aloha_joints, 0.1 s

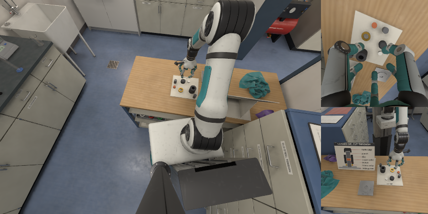R joints 12 38 102 -2 40 41, 586 -120 195, -1 -2 -100, 61 -79 1, 74, tips 0 -52 147, 40 -13 147, 24 34 147, -24 34 147, -40 -13 147. Torso joints 862. Base. Camera 2 178 934, 40 -6 -92, -15 -99 0
[0.217, 0.665, 1.779, -0.033, 0.699, 0.719, 0.47, 0.000, -0.052, 0.147, 0.040, -0.013, 0.147, 0.024, 0.034, 0.147, -0.024, 0.034, 0.147, -0.040, -0.013, 0.147, 0.862, 0.000, 0.000, 0.000]

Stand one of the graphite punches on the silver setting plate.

[0.176, 0.718, 1.745, -0.021, 0.672, 0.646, 0.34, 0.000, -0.041, 0.147, 0.029, -0.010, 0.147, 0.017, 0.024, 0.147, -0.017, 0.024, 0.147, -0.029, -0.010, 0.147, 0.862, 0.000, 0.000, 0.000]
